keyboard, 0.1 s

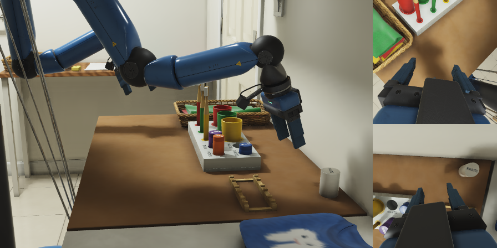R 252 339 1076, 32 94 12, 34 0 -94, 59. L -152 306 1517, 40 82 -41, -71 -1 -70, 94. Base. Camera 447, 0 27 96, 100 0 0

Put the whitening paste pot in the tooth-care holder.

R> d7 f1 s10 e4
